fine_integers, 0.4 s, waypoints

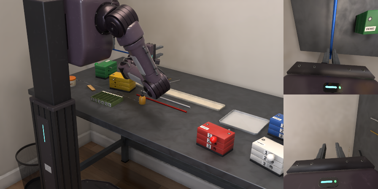R 570 -33 980, 100 3 0, 0 0 -100, 31. L 605 371 913, 1 0 -100, -100 -3 -1, 8. Base. Camera -856 -1112 1502, 70 59 -40, 65 -76 1
57040,-3310,97984,-12202,11892,-11920,3098,60521,37053,91281,-22466,21868,-27,750,0,0,0

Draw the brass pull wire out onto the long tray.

57077,-3362,97957,-12211,11898,-11916,3098,60599,33022,98419,-22492,21893,31,6,-7,3,0
